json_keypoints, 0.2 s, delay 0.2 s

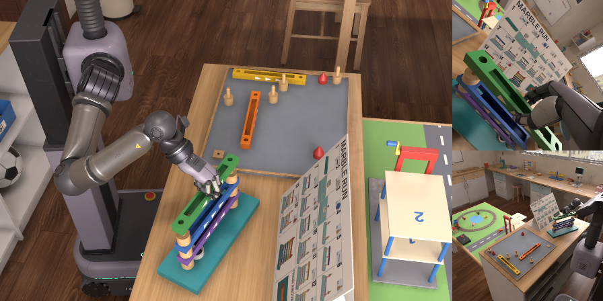R 366 -484 1018, 0 1 -100, 87 -50 0, 25, tips 14 21 106, 18 58 106, 3 58 107, -9 34 56. Base. Camera 436 -1287 1961, -2 70 -71, 100 -1 -3
{"arm": {"points": [365.9, -484.9, 1138.0, 346.9, -473.1, 1017.9, 385.8, -495.3, 1018.0], "thumb": [13.9, 20.6, 105.5], "index": [18.0, 58.1, 106.2], "middle": [2.8, 57.9, 107.0], "ring": [-8.6, 34.0, 55.7]}, "base": [0.0, 0.0, 0.000]}

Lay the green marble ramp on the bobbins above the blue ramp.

{"arm": {"points": [366.1, -485.0, 1125.9, 353.4, -476.8, 1005.9, 379.7, -491.8, 1005.9], "thumb": [14.1, 39.8, 100.5], "index": [17.6, 49.3, 104.1], "middle": [3.3, 49.8, 104.4]}, "base": [-0.1, 0.1, 0.000]}
